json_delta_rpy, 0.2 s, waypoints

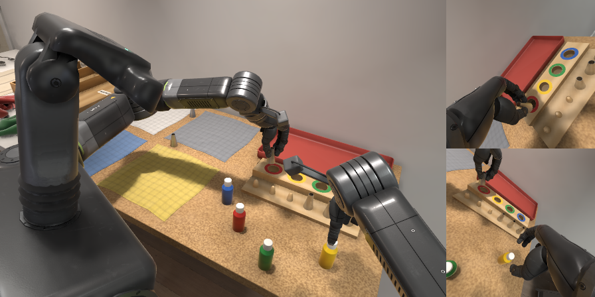R 505 -189 918, 0 0 -100, 96 29 0, 49, tips 15 15 125, 24 79 125, 6 79 125, -10 40 66, -21 39 60. L 615 79 904, 0 1 -100, -100 4 0, 8, tips 15 -34 124, 24 -57 125, 6 -58 126, -10 -43 56, -22 -42 51. Base. Camera 56 -351 1380, 55 62 -56, 76 -65 3

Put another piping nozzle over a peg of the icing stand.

{"right": {"position": {"x": 0.0, "y": -0.3, "z": 0.0}, "thumb": {"thumb_x": 0.1, "thumb_y": -0.2, "thumb_z": 0.0}, "index": {"index_x": 0.0, "index_y": 0.1, "index_z": 0.0}, "middle": {"middle_x": 0.0, "middle_y": 0.1, "middle_z": 0.0}, "ring": {"ring_x": -0.1, "ring_y": 0.2, "ring_z": 0.1}, "little": {"little_x": 0.3, "little_y": -0.1, "little_z": -0.1}}, "left": {"position": {"x": -8.9, "y": -42.7, "z": 0.8}, "rotation": {"roll": 0.0, "pitch": 0.1, "yaw": -2.0}, "grip": 0.00, "thumb": {"thumb_x": 0.2, "thumb_y": -11.5, "thumb_z": -3.8}, "index": {"index_x": -1.3, "index_y": 4.7, "index_z": -1.5}, "middle": {"middle_x": -0.3, "middle_y": 7.0, "middle_z": -3.0}, "ring": {"ring_x": -0.1, "ring_y": -0.2, "ring_z": -0.1}, "little": {"little_x": 0.5, "little_y": 0.4, "little_z": 0.4}}}
